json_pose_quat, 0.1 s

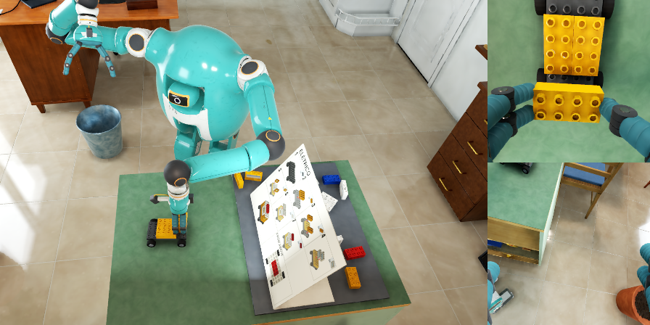R 306 -260 1193, 57 29 -77, 68 -69 25, 126, tips 0 -75 146, 12 74 147, -12 74 147. L 554 222 954, 0 -1 -100, -90 -44 0, 57, tips 0 36 145, 12 -38 147, -12 -38 147. Base. Camera 1080 588 1964, -63 -21 -75, -40 91 8
{"right": {"position": [0.306, -0.260, 1.193], "rotation": [0.013, -0.853, -0.395, -0.340], "gripper": 0.126, "thumb": [0.000, -0.075, 0.146], "index": [0.012, 0.074, 0.147], "middle": [-0.012, 0.074, 0.147]}, "left": {"position": [0.554, 0.222, 0.954], "rotation": [0.003, 0.848, -0.529, 0.002], "gripper": 0.057, "thumb": [0.000, 0.036, 0.145], "index": [0.012, -0.038, 0.147], "middle": [-0.012, -0.038, 0.147]}, "base": [0.000, 0.000, 0.000]}

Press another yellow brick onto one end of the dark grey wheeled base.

{"left": {"position": [0.553, 0.221, 0.946], "rotation": [-0.001, 0.851, -0.526, -0.003], "gripper": 0.042, "thumb": [0.000, 0.006, 0.136], "index": [0.012, -0.013, 0.141], "middle": [-0.012, -0.013, 0.142]}}
